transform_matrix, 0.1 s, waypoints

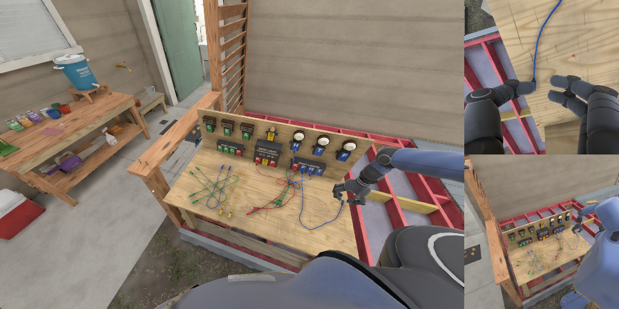R 423 -754 77, 1 1 -100, 76 65 1, 24, tips 0 -24 159, 15 23 160, -15 22 161. Camera 131 -29 912, 68 -14 -72, -21 -98 -1
matrix: -0.652 0.758 0.009 0.423 0.758 0.652 0.008 -0.754 0.000 0.012 -1.000 0.077; gripper: 0.024; thumb: 0.000 -0.024 0.159; index: 0.015 0.023 0.160; middle: -0.015 0.022 0.161

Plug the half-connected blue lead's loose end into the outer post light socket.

matrix: -0.633 0.774 0.010 0.417 0.774 0.633 0.011 -0.779 0.002 0.015 -1.000 0.043; index: 0.015 0.024 0.160
